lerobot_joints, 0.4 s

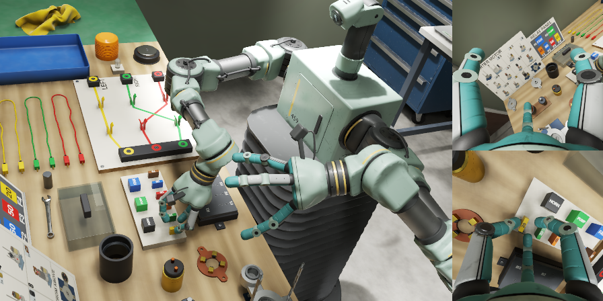R joints 92 -4 -89 85 -143 113 -34, 517 110 54, 31 -3 -95, -9 -100 0, 28, tips 0 -22 146, 19 11 146, -19 11 146. L joints 99 78 -58 119 -109 67 -83, 511 319 368, 84 -42 -35, -43 -90 6, 142, tips 0 82 147, 71 -41 147, -71 -41 147. Torso joints 286. Base. Camera 886 800 971, -43 -63 -65, -88 44 16
{"right_j1.pos": 92.1, "right_j2.pos": -3.9, "right_j3.pos": -88.9, "right_j4.pos": 84.5, "right_j5.pos": -143.0, "right_j6.pos": 112.6, "right_j7.pos": -33.7, "right_grip.pos": 20, "right_thumb_x.pos": 0.0, "right_thumb_y.pos": -22.2, "right_thumb_z.pos": 146.3, "right_index_x.pos": 19.3, "right_index_y.pos": 11.1, "right_index_z.pos": 146.4, "right_middle_x.pos": -19.3, "right_middle_y.pos": 11.1, "right_middle_z.pos": 146.4, "left_j1.pos": 98.5, "left_j2.pos": 77.8, "left_j3.pos": -58.3, "left_j4.pos": 118.8, "left_j5.pos": -109.2, "left_j6.pos": 67.4, "left_j7.pos": -83.5, "left_grip.pos": 100, "left_thumb_x.pos": 0.0, "left_thumb_y.pos": 82.0, "left_thumb_z.pos": 146.6, "left_index_x.pos": 71.1, "left_index_y.pos": -41.0, "left_index_z.pos": 146.5, "left_middle_x.pos": -71.1, "left_middle_y.pos": -41.1, "left_middle_z.pos": 146.5, "t1.pos": 285.5, "forward.pos": 0.0, "left.pos": 0.0, "turn_left.pos": 0.0}

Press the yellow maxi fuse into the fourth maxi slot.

{"right_j1.pos": 91.5, "right_j2.pos": -3.7, "right_j3.pos": -90.9, "right_j4.pos": 84.7, "right_j5.pos": -142.0, "right_j6.pos": 109.9, "right_j7.pos": -31.7, "right_grip.pos": 20, "right_thumb_x.pos": 0.0, "right_thumb_y.pos": -22.0, "right_thumb_z.pos": 146.3, "right_index_x.pos": 19.8, "right_index_y.pos": 11.6, "right_index_z.pos": 146.9, "right_middle_x.pos": -19.9, "right_middle_y.pos": 11.6, "right_middle_z.pos": 146.9, "left_j1.pos": 98.5, "left_j2.pos": 77.8, "left_j3.pos": -58.3, "left_j4.pos": 118.8, "left_j5.pos": -109.2, "left_j6.pos": 67.4, "left_j7.pos": -83.5, "left_grip.pos": 100, "left_thumb_x.pos": 0.0, "left_thumb_y.pos": 82.0, "left_thumb_z.pos": 146.6, "left_index_x.pos": 71.1, "left_index_y.pos": -41.0, "left_index_z.pos": 146.5, "left_middle_x.pos": -71.1, "left_middle_y.pos": -41.1, "left_middle_z.pos": 146.5, "t1.pos": 285.2, "forward.pos": 0.0, "left.pos": 0.1, "turn_left.pos": 0.0}
